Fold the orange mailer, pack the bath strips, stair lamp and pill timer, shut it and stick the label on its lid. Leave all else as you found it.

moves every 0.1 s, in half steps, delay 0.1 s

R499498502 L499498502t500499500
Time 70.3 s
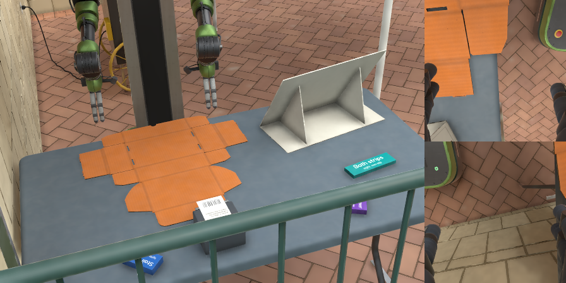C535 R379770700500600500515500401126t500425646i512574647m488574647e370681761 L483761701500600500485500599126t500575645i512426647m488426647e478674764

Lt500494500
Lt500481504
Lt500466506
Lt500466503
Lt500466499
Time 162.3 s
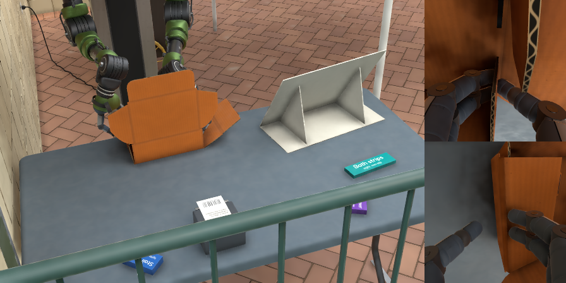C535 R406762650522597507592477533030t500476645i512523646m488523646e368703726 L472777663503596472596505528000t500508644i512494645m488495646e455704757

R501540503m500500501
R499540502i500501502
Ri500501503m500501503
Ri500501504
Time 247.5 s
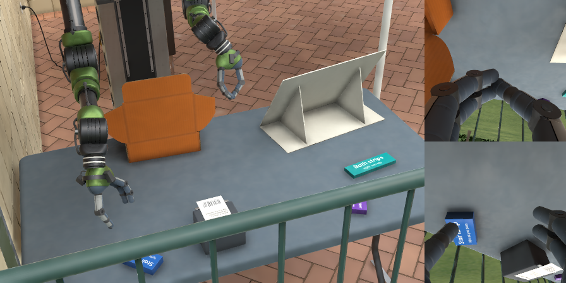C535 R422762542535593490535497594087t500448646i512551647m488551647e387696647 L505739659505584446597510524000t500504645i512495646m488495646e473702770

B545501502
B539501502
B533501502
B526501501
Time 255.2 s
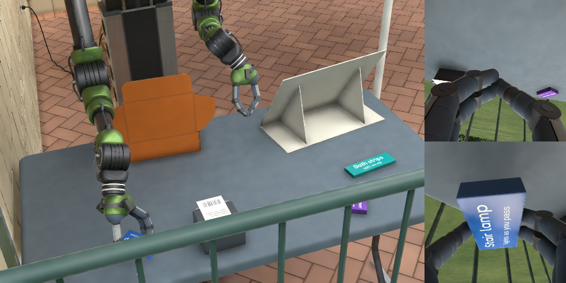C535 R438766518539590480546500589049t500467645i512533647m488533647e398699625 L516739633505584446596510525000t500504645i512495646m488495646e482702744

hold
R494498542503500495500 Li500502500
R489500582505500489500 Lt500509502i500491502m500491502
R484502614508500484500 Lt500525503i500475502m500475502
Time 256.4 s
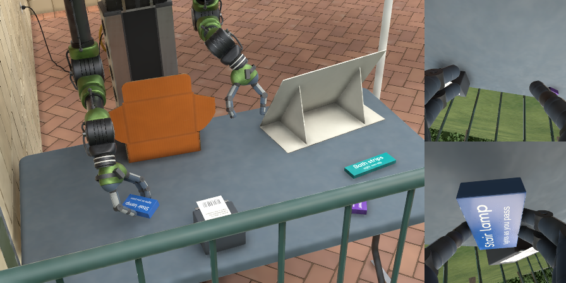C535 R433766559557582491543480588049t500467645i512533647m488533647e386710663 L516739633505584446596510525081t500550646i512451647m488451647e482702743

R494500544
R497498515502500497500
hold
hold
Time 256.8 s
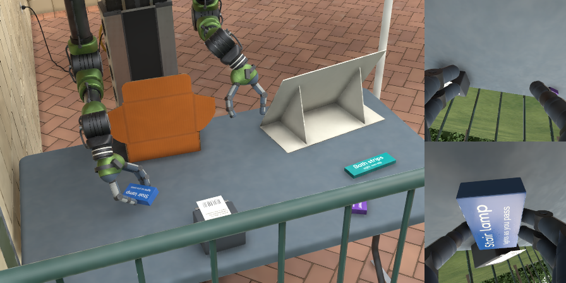C535 R432766570561579493541475588049t500467645i512533647m488533647e383710672 L516739633505584446596510525082t500550646i512451647m488451647e482702743

hold
R501494503 L499494502
R501482503e500484500 L499482502e500484500
R501466503e500466500 L499464502e500466500
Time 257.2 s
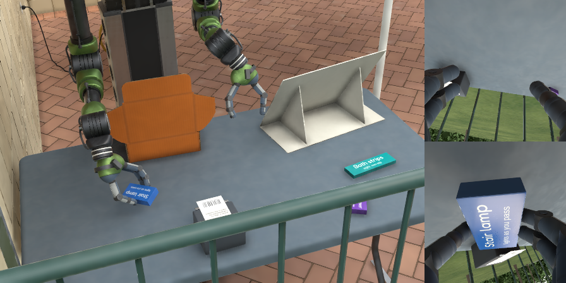C535 R431766570562578494542474587049t500467645i512533647m488533647e383710672 L516739633505584446596510525082t500550646i512451647m488451647e482702743

R500448500e500452500 L499448502e500452500
R499438502e500448500 L501438503e500448500
R499436502e500448500 L501438503e500448500
R499442502e500448500 L499442502e500448500
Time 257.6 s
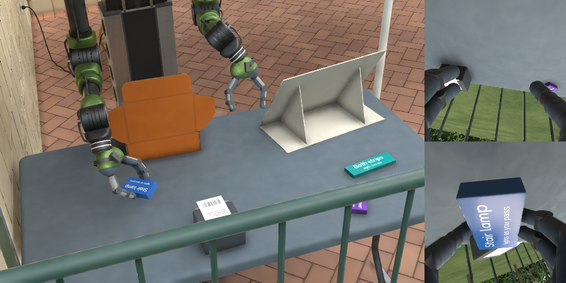C535 R432759570562578494542474587049t500467645i512533647m488533647e383704672 L516732633505584446596510525082t500550646i512451647m488451647e482695743

R500446500e500448500 L499446502e500448500
R500448500e500448500 L499448502e500448500
R500454500e500448500 L499456502e499448502
R499468502e500456500 L499470502e499454502
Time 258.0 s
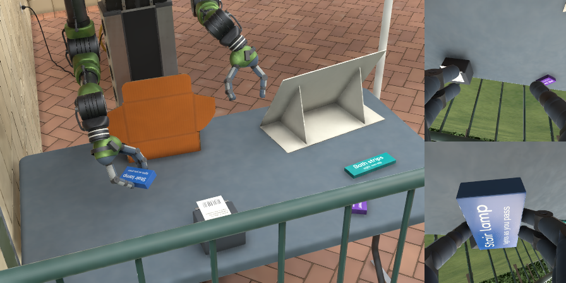C535 R432749570562578494542474587049t500467645i512533647m488533647e383695672 L516722633505584446596510525082t500550646i512451647m488451647e482687743

hold
hold
hold
hold
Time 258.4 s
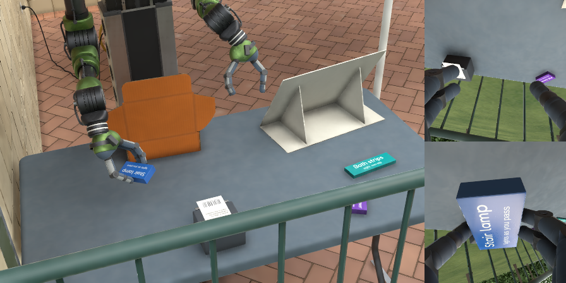C535 R432746570562578494542474587049t500467645i512533647m488533647e383690672 L516718633505584446596510525082t500550646i512451647m488451647e482681743

B500500499
B500502493
B499505482
B499508470
B499510459
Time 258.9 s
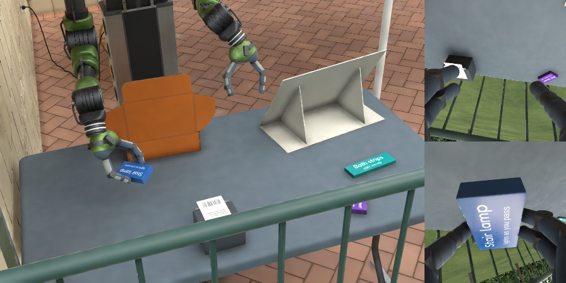C535 R429746570562578492544474586049t500467645i512533647m488533647e383690674 L514718631504584446597510523082t500550646i512451647m488451647e484681743

B498513450
B498515441
B498517434
B498518428
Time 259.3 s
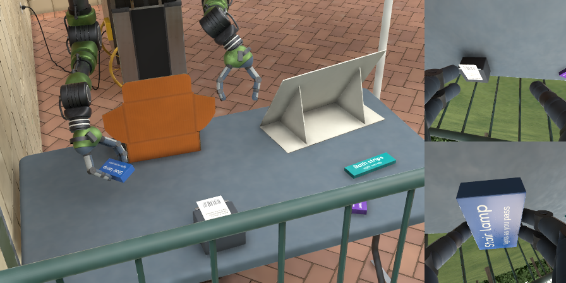C535 R414745574560578483556474579049t500467645i512533647m488533647e384690683 L508718622496584445599510508082t500550646i512451647m488451647e494681736

B498519425
B498519424
B498519425
B498518427
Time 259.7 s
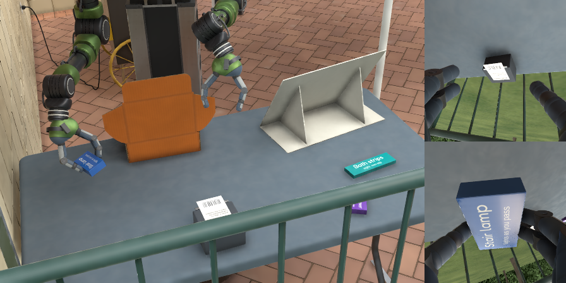C535 R392745584554578470572474564049t500467645i512533647m488533647e388690697 L495718610484584448598510485082t500550646i512451647m488451647e507681724

B499517431
B499516437
B498514445
B498512455
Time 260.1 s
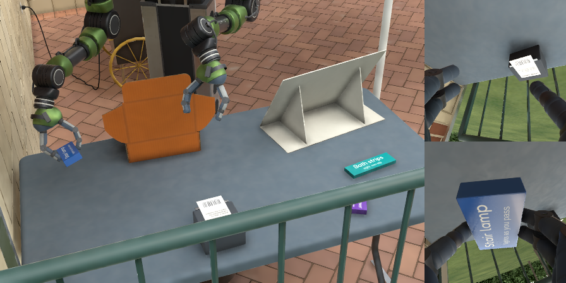C535 R375745598547578459584474547049t500467645i512533647m488533647e395690709 L480718601473584452593510465082t500550646i512451647m488451647e517681710

L500498502 B499509465
B499506476
B499503488
hold
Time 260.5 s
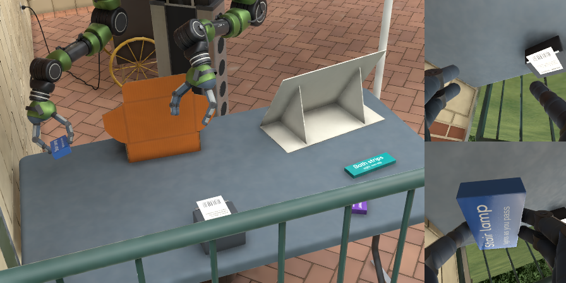C535 R367745607542578454589475537049t500467645i512533647m488533647e399690715 L472718598468584456588510454082t500550646i512451647m488451647e521681702

hold
L498500500500494502500
L493508495500470516500
L490518485500440530500
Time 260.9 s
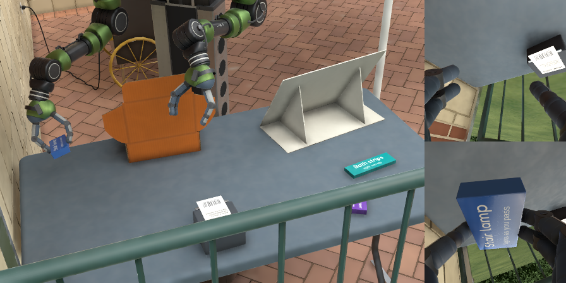C535 R367745607541578454589474537049t500467645i512533647m488533647e399690715 L472718597468584456589510455082t500550646i512451647m488451647e521681702

L493524477500418538500
L500524470496406541500
L515522465492404540500
L529520461487402538500
